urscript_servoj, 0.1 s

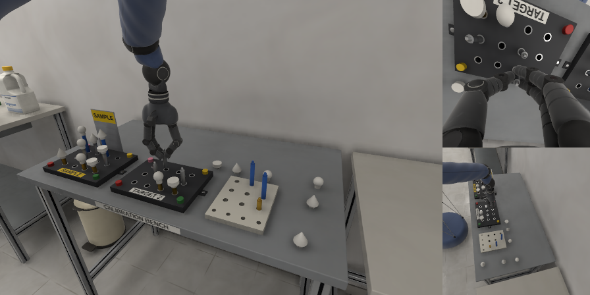R joints -40 137 32 121 -53 22 52, 655 -321 95, 0 7 -100, -26 96 7, 1, tips 0 -14 177, 15 5 176, -15 13 179. Torso joints 604. Base. Camera 101 -799 462, 81 38 -45, 42 -91 -2
servoj([-0.6982, 2.3889, 0.5667, 2.1066, -0.9310, 0.3792, 0.9093])
rq_move(254)
set_thumb([0.000, -0.014, 0.177])
set_index([0.015, 0.005, 0.176])
set_middle([-0.015, 0.013, 0.179])
set_torso([0.604])
set_base([0.000, 0.000, 0.0000])

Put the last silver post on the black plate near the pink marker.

servoj([-0.7058, 2.3929, 0.5741, 2.1048, -0.9398, 0.3744, 0.9114])
rq_move(255)
set_thumb([0.000, -0.008, 0.174])
set_index([0.015, 0.006, 0.176])
set_middle([-0.015, 0.004, 0.176])
set_base([0.000, 0.000, -0.0002])
